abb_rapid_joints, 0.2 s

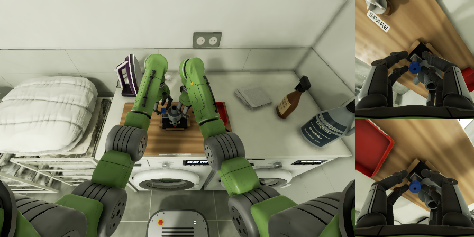R joints -16 18 52 40 124 142 8, 587 -53 128, 1 0 -100, -67 74 0, 27, tips 18 -21 147, 18 22 147, -18 22 147, -18 -22 146. L joints -12 23 53 32 52 -137 -164, 609 83 129, -1 0 -100, 67 -74 -1, 28, tips 18 22 146, 18 -22 146, -18 -22 146, -18 22 147. Torso joints 798. Base. Head 0 54. Camera 108 0 740, 58 0 -82, 0 -100 0
T_ROB_R: MoveAbsJ [-16.1,18.3,52.5,39.6,124.4,142.0,8.2], vmax, fine, tool0;
T_ROB_R: g_MoveTo 27.1;
T_ROB_R: Set_thumb [18.4,-21.4,146.7];
T_ROB_R: Set_index [18.4,21.7,146.8];
T_ROB_R: Set_middle [-18.4,21.7,146.6];
T_ROB_R: Set_ring [-18.4,-21.9,146.3];
T_ROB_L: MoveAbsJ [-12.3,22.7,52.6,31.8,51.6,-136.9,-163.8], vmax, fine, tool0;
T_ROB_L: g_MoveTo 27.6;
T_ROB_L: Set_thumb [18.4,22.0,146.3];
T_ROB_L: Set_index [18.4,-21.6,146.4];
T_ROB_L: Set_middle [-18.4,-21.7,146.4];
T_ROB_L: Set_ring [-18.4,21.6,146.7];
Set_torso [798.3];
Set_base [0.0,0.0,0.0];
Set_head [-0.1,54.4];

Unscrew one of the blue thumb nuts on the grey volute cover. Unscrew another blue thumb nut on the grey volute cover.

T_ROB_R: MoveAbsJ [-16.0,18.1,54.9,36.8,125.2,141.0,4.3], vmax, fine, tool0;
T_ROB_R: g_MoveTo 20.0;
T_ROB_R: Set_thumb [18.4,-17.7,146.7];
T_ROB_R: Set_index [18.4,17.8,146.8];
T_ROB_R: Set_middle [-18.4,17.7,146.5];
T_ROB_R: Set_ring [-18.4,-18.5,146.3];
T_ROB_L: MoveAbsJ [-12.3,21.8,52.7,34.1,52.8,-138.8,-158.2], vmax, fine, tool0;
T_ROB_L: g_MoveTo 20.7;
T_ROB_L: Set_thumb [18.4,20.4,146.3];
T_ROB_L: Set_index [18.4,-18.5,146.4];
T_ROB_L: Set_middle [-18.4,-18.7,146.4];
T_ROB_L: Set_ring [-18.4,18.5,146.1];
Set_torso [794.5];
Set_base [-0.1,0.1,0.0];
